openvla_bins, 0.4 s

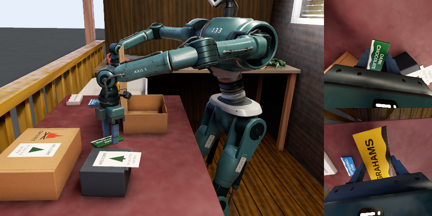R -255 -123 1538, -2 95 32, 97 -5 22, 70. L -174 101 914, -3 94 33, 66 27 -70, 44. Base. Camera 476, 1 -94 -33

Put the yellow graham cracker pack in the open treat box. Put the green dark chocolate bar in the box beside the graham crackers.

166 99 107 127 166 140 155 164 84 133 127 158 137 96 128 128 128
